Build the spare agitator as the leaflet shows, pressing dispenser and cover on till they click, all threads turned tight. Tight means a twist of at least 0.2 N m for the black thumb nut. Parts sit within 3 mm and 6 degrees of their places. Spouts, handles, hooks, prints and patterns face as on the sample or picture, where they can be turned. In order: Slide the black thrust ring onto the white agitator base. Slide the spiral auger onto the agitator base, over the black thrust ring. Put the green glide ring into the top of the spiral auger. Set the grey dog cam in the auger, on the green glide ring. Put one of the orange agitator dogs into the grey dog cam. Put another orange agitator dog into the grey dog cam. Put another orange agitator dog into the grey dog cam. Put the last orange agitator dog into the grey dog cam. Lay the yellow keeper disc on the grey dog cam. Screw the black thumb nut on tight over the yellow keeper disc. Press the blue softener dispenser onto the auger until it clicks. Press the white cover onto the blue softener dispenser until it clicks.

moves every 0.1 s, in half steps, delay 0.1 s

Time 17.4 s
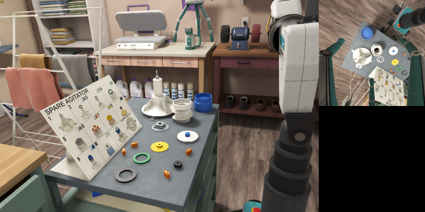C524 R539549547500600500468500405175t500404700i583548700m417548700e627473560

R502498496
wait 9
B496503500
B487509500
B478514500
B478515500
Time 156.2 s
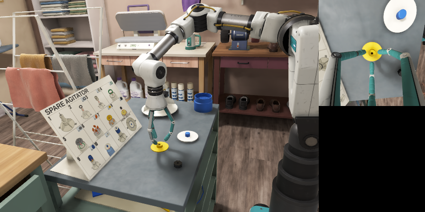C524 R491637471500600500553500415042t500473700i523514700m477514699e542526533

R502520498
R502528498
R500528498
R500524498
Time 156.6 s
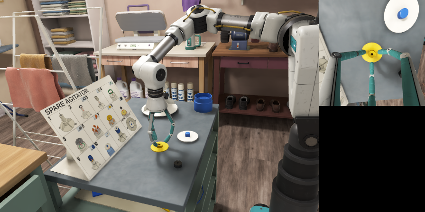C524 R491641471500600500553500415042t500473700i523514700m477514699e541528533

R500516498
hold
hold
hold
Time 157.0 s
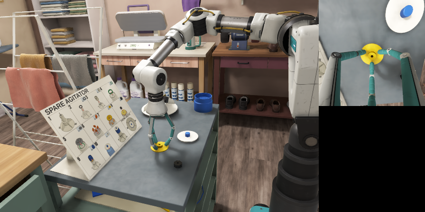C524 R491644471500600500553500415042t500473700i523514700m477514699e541530532

Rt500505500i495497500m504497500
hold
Rt500505500i495497500m504498500
Rt500505500i495497500m504498500
Rt500505500i495497500m504498500
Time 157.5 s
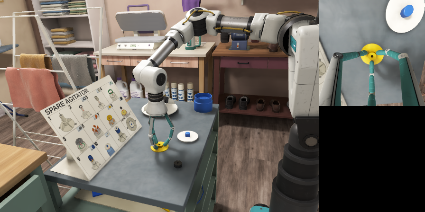C524 R490644471500600500553500415030t500479699i518510700m481511699e541530532

Rt500505500i495497500m504498500
Rt500505500i495497500m504498500
Rt500501500i499500500m501500500
Rt500505498i493496497m507496498
Rt500510496i486492494m513492495
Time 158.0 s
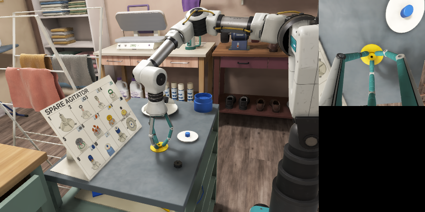C524 R490643471500600500553500415022t500483700i514509700m484510700e541530532

Rt500514495i482489492m518489493
Rt500511496i485491494m515491494
Rt500508497i488493495m513492495
Rt500508498i488493496
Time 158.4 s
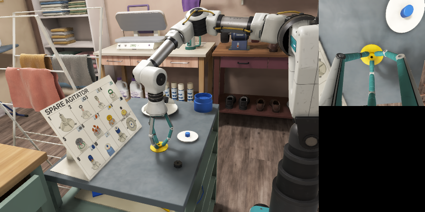C524 R490644471500600500553500415019t500485699i513508699m485509699e541530532

hold
Ri488494496
hold
hold
R502488498
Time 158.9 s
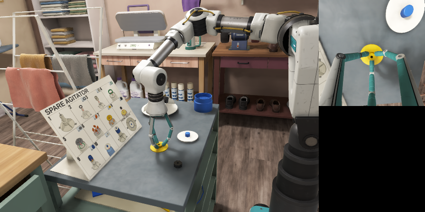C524 R490644471500600500553500415020t500484699i513507699m485509699e541530532

R502478498
R502460504
R501444514
R501428540
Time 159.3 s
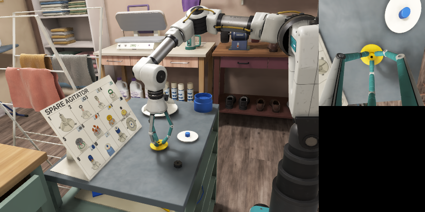C524 R490640471500600500553500415020t500484699i513508699m485509699e541528533

R502418566
R502414588
R503412604
R503414610e566460564
